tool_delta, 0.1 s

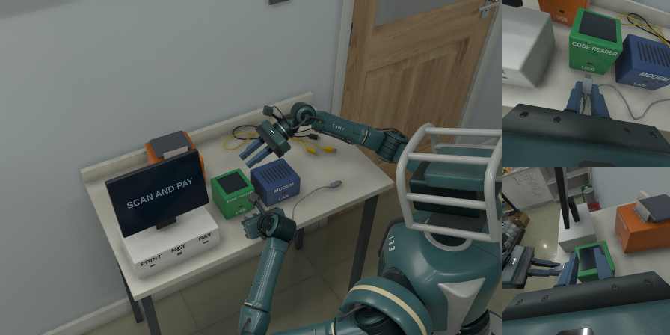R -29 1009 1115, -78 47 -41, -47 0 89, 30. L -18 1122 986, -36 61 70, 88 -1 47, 17. Base. Camera 1182, -1 68 73, 100 2 0

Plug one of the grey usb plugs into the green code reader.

R491500511 L498500509500501501483 B500500500
